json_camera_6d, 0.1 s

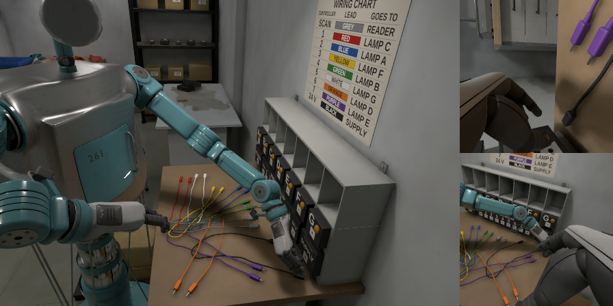R -192 151 561, -9 52 85, 97 -15 19, 96, tips 15 -12 123, 21 106 124, 4 106 125. L 197 311 798, 63 74 22, 21 -44 88, 15, tips 15 -26 124, 15 -68 125, 6 -44 74. Base. Camera 692, 3 -89 -46
{"right": {"position": [-0.192, 0.151, 0.561], "rotation": [-0.231, -0.841, 0.489, 0.969, -0.155, 0.192], "gripper": 0.096, "thumb": [0.015, -0.012, 0.123], "index": [0.021, 0.106, 0.124], "middle": [0.004, 0.106, 0.125]}, "left": {"position": [0.197, 0.311, 0.798], "rotation": [-0.750, 0.506, 0.427, 0.205, -0.436, 0.876], "gripper": 0.015, "thumb": [0.015, -0.026, 0.124], "index": [0.015, -0.068, 0.125], "middle": [0.006, -0.044, 0.074]}, "base": [0.000, 0.000, 0.000]}

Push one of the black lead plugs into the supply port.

{"right": {"position": [-0.192, 0.151, 0.561], "rotation": [-0.231, -0.842, 0.488, 0.969, -0.155, 0.192], "gripper": 0.096, "thumb": [0.015, -0.012, 0.123], "index": [0.021, 0.106, 0.124], "middle": [0.004, 0.106, 0.125]}, "left": {"position": [0.196, 0.317, 0.801], "rotation": [-0.749, 0.506, 0.427, 0.204, -0.437, 0.876], "gripper": 0.015, "thumb": [0.015, -0.026, 0.124], "index": [0.016, -0.069, 0.126], "middle": [0.006, -0.044, 0.074]}, "base": [0.000, 0.000, 0.000]}
